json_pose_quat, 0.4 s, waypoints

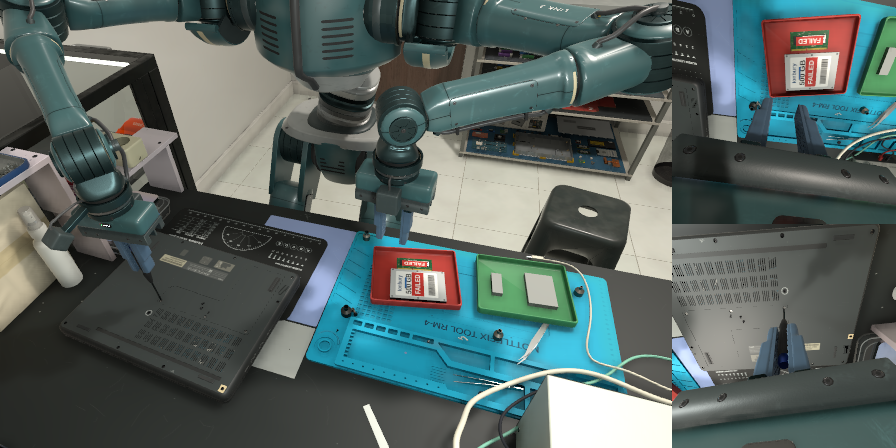R 500 -147 127, -2 0 -100, 13 -99 0, 10. L 328 225 151, -1 0 -100, 4 100 0, 28. Base. Camera 824 327 625, -69 -28 -67, -35 94 -3
{"right": {"position": [0.500, -0.147, 0.127], "rotation": [0.001, -0.998, -0.063, 0.010], "gripper": 0.010}, "left": {"position": [0.328, 0.225, 0.151], "rotation": [0.007, -0.021, -1.000, -0.002], "gripper": 0.028}, "base": [0.000, 0.000, 0.000]}

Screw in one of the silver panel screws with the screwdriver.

{"right": {"position": [0.500, -0.148, 0.122], "rotation": [0.000, -0.917, 0.400, 0.008], "gripper": 0.000}, "left": {"position": [0.329, 0.224, 0.150], "rotation": [0.008, -0.021, -1.000, -0.002]}}
